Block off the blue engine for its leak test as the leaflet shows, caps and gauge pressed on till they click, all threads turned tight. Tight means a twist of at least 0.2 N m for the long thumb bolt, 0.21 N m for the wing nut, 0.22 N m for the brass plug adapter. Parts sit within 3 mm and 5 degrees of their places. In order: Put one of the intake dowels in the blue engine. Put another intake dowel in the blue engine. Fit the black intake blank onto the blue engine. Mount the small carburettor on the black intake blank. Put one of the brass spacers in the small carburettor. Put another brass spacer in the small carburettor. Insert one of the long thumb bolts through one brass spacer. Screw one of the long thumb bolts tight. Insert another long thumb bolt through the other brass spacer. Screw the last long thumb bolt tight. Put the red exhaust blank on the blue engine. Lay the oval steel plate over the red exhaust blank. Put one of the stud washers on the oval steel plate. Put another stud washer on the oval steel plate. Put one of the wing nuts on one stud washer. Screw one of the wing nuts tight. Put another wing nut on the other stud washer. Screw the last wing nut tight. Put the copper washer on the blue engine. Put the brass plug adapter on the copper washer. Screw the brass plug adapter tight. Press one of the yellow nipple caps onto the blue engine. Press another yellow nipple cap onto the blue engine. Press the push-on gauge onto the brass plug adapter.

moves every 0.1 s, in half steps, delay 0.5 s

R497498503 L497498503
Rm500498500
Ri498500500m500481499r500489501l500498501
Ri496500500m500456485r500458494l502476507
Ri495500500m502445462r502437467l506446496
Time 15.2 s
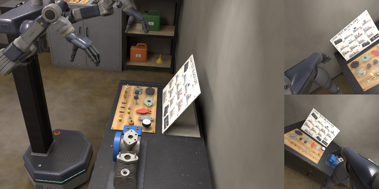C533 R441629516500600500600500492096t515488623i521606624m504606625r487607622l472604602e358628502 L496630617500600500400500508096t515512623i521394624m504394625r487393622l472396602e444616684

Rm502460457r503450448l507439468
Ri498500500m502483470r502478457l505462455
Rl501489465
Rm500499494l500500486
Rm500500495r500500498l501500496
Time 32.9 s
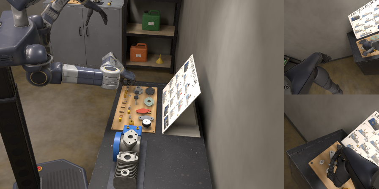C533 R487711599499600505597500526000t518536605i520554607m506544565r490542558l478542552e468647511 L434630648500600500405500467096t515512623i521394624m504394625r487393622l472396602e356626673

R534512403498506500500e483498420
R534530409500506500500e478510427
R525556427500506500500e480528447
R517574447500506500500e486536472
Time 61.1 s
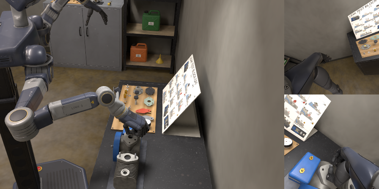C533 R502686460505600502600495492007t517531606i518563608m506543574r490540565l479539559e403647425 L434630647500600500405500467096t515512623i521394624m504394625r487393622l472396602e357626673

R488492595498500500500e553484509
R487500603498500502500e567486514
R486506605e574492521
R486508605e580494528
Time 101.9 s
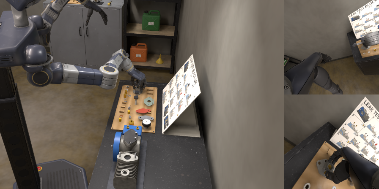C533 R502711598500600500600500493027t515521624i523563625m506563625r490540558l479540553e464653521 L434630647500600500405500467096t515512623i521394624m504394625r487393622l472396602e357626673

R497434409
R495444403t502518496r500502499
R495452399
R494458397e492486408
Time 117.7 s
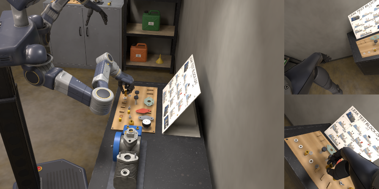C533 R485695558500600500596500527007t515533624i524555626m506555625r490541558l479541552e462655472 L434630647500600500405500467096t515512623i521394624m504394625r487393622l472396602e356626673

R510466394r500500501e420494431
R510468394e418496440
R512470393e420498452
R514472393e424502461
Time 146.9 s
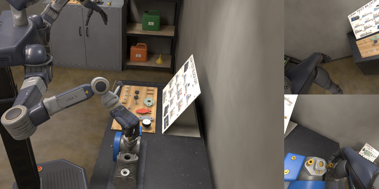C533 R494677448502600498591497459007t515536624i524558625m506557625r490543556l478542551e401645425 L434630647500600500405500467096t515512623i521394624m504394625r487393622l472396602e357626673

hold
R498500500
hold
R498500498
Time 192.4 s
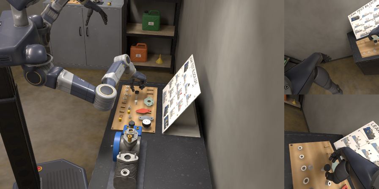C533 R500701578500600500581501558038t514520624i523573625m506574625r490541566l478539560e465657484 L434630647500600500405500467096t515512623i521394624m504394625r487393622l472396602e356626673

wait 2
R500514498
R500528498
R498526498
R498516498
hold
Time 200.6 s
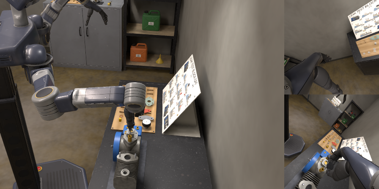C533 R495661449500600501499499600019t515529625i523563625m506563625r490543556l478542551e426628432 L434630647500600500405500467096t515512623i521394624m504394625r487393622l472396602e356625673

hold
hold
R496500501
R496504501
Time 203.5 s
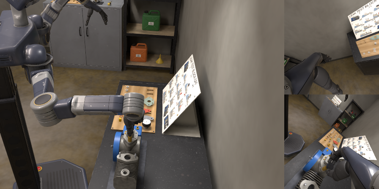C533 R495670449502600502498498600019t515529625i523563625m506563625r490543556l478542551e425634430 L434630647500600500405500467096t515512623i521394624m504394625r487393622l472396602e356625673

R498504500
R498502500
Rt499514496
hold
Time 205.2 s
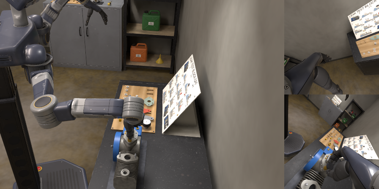C533 R495674448502600502499498600019t514529625i523562625m506562625r490543556l478542551e424636430 L434629647500600500405500467096t515512623i521394624m504394625r487393622l472396602e356625673

R498502500500586502500
R498502500502596500500
R498500500502598500500
R498500500502596502500t503515496
R498500500502596502500
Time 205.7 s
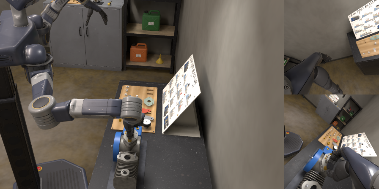C533 R495674448501600501510499599019t513528624i523562624m506562625r490543556l478542551e423637430 L434630647500600500405500467096t515512623i521394624m504394625r487393622l472396602e356625673

R496502501502596500500
R496502501502594500500
R497500503502566500500
R497500503500528500500
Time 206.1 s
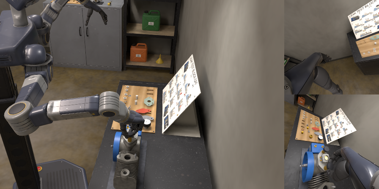C533 R495674448501600501572499569019t513529624i523562625m506562625r490543556l478542551e405640425 L433629647500600500406500467096t515512623i521394624m504394625r487393622l472396602e356625673

hold
R496502501500500500500
R498498500t504514497
Rt502506499i500498500m500496499
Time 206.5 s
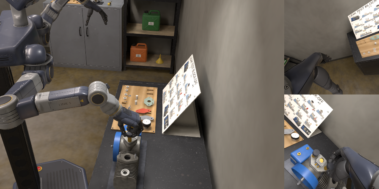C533 R495674448501600502600499508019t513529624i523563625m506563625r490543556l478542551e394633424 L434630647500600500406500467096t515512623i521394624m504394625r487393622l472396602e356625673

Rt499500500i500501500m500501500
R497500503t499498500i500502500m500502500
Rt500497500i500503500m500503500
Rt500496500i500504500m500504500
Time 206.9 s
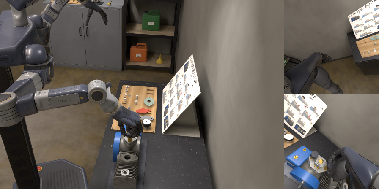C533 R495674448502600502600498502019t513529624i523563625m506563625r490543556l478542551e393631424 L434630647500600500405500467096t515512623i521394624m504394625r487393622l472396602e356625673

Rt501496500i500504500m500505500r500498502l500499502
Rt501498500i500503500r500498506l500499503
R498498498t502499500i500502500r500500505l501497504
Rr500500503l501499505
Rr500500502
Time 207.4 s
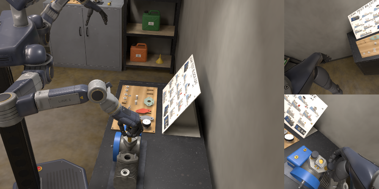C533 R495674449501600502600499502024t513527624i523565625m506565625r490543556l478542551e393631424 L434630647500600500405500467096t515512623i521394624m504394625r487393622l472396602e356625673

R494498493r500500502l500500503e502520500
R484496473498500500500r500500502e500580500
R482496455497500503500r500500502l500500502e503604503
R503498458r500500502e517560504
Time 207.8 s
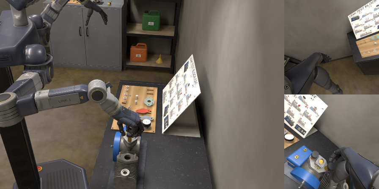C533 R495674449501600502600499502031t514523624i523569625m506570625r490541561l478540554e393631424 L434630647500600500405500467096t515512623i521394624m504394625r487393622l472396602e356625673

R526500478i500498500
R537500508r500499501
R532498536r500499501
R518498555
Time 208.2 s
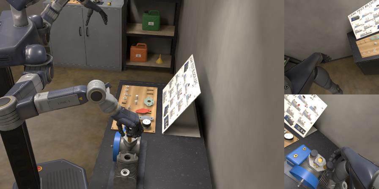C533 R493673446501600501600499502032t515523624i523570625m506570625r490541563l478539558e393639424 L434630647500600500406500467096t515512623i521394624m504394625r487393622l472396602e356626673

R501498563
R482498567t508503500e506492501
R471496564t516507501e487494497
R465496536t514512500
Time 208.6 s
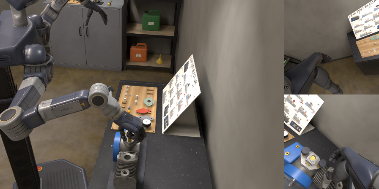C533 R497673441500600500600500502032t515523624i523570625m506570625r490541565l478539560e399646425 L434629647500600500405500467096t515512623i521394624m504394625r487393622l472396602e356625673

R459500499t503503500
R463500463t498500500
R473500442
R493500432e486518503
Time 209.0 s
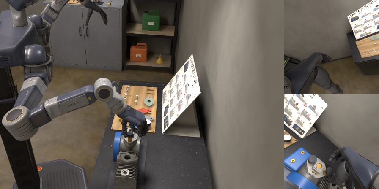C533 R498674451500600500600500502041t506514624i523570625m506570625r490540566l478539560e402645425 L434629646500600500405500468096t515512623i521394624m504394625r487393622l472396602e357625673

R509502428m498492499e507528505
R521502444m499490498
R531500473500502500500i499493499m500497500
R538498506i500499500m501500500
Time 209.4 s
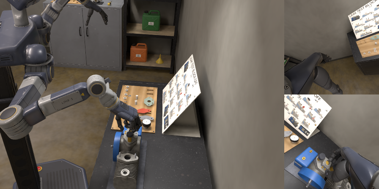C533 R491673454500600500600500502031t517524624i523570625m506571625r490540566l478539560e395646425 L434630648500600500406500467096t515512623i521394624m504394625r487393622l472396602e356626673

R534500536
R520500557m500501500
R502498565
R482498567t508503500e502496500
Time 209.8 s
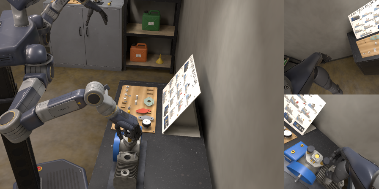C533 R493673441500600500600500502032t515524624i524571626m506570625r490540566l478539560e396650425 L434630647500600500405500467096t515512623i521394624m504394625r487393622l472396602e356626673

R470498562t516507501e489496498
R464496532t514512500
R459498499t503503500
R464500465t498500500e464524502
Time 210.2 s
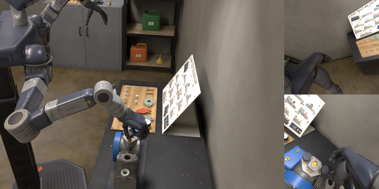C533 R500674446500600500600500501034t508521624i524570625m507570625r490540566l478539560e403649425 L434630647500600500405500467096t515512623i521394624m504394625r487393622l472396602e357625673

R475500442e479544509
R493500432e501550512
R507502429t499499500m498492498e517542513
R521502444m499490498e533526511
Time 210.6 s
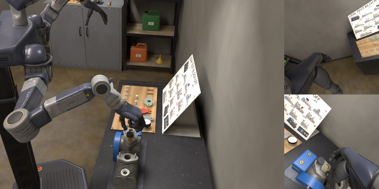C533 R495673457501600500600500502032t517524625i524570626m506570625r490540566l478539560e401649425 L434630647500600500406500467096t515512623i521394624m504394625r487393622l472396602e356625673

R531500473i498493499m500498500
R536500507i500498500
R534498536m500502500
R520498557i500501500m500501500
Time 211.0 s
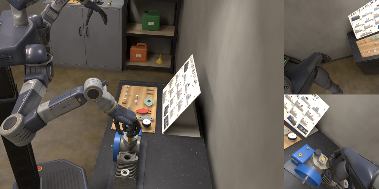C533 R491673448501600501600499503037t515524625i525574626m507578627r490540566l478539560e397657427 L434630648500600500406500467096t515512623i521394624m504394625r487393622l472396602e356625673

R502498565
R484498567t508503500
R470498562t516508501e492504500
R464498532t512512499
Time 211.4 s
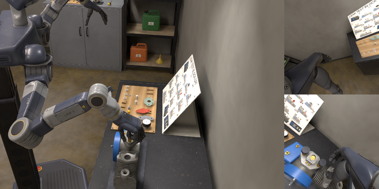C533 R497674441500600501600500502031t515523625i523570625m506569625r490540566l478539560e404660428 L434629646500600500405500467096t515512623i521394624m504394625r487393622l472396602e356625673

R458498497t502503500
R463498463t498500500e475534509
R475500442e492548518
R494502434t498499500e508542519
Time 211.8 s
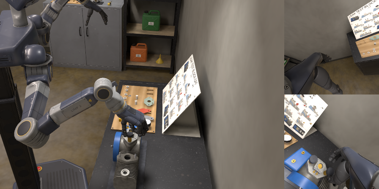C533 R498674452500600500600500502041t508515625i523570625m506570625r490540566l478539560e408660429 L434629646500600500405500467096t515512623i521394624m504394625r487393622l472396602e357625673

R508502431m498491498e519526514
R521502444m499490497e526506507
R531500471i499493499m500498499
R538498506i500498500m500501500
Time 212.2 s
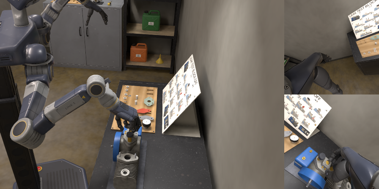C533 R491673454501600500600499502031t517525624i523570625m506571626r490540566l478539560e403664430 L434630647500600500406500467096t515512623i521394624m504394625r487393622l472396602e356625673

R534498536
R520498557m500501501
R502498565
R484500567t508503500
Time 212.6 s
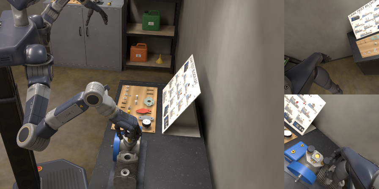C533 R493674442500600501600500502032t515524624i524572626m506569625r490540566l478539560e406670433 L434630647500600500405500467096t515512623i521394624m504394625r487393622l472396602e356626673

R470498562t516508501e493510504
R464498532t512512500e479508498
R458498497t502503500
R463500463t498500500
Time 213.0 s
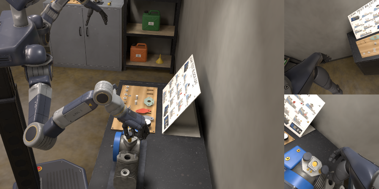C533 R500674446500600500600500501035t508521624i524570626m506570625r490540566l478539560e412668433 L434630647500600500405500467096t515512623i521394624m504394625r487393622l472396602e357625673

R475500442t497498500
R492500434
R508502431m498491498
R521502444m499489497
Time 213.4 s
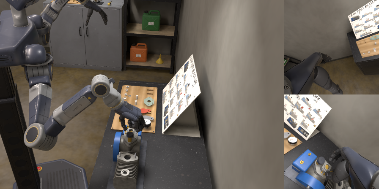C533 R495674457501600500600499502031t517524624i524570626m506570626r490540566l478539560e411670434 L434630647500600500406500467096t515512623i521394624m504394625r487393622l472396602e356626673

R533500470i498492499m500497499e522480495
R538498506i500498499m500501500
R534498536
R519498557i500501500
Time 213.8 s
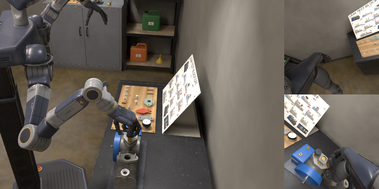C533 R491674448501600500600499503038t515524624i525574626m507578627r490540566l478539560e406672434 L434630648500600500406500467096t515512623i521394624m504394625r487393622l472396602e356625673

R502498565
R484498567t508503500
R472498561t516509500e494508501
R464498530t511511499
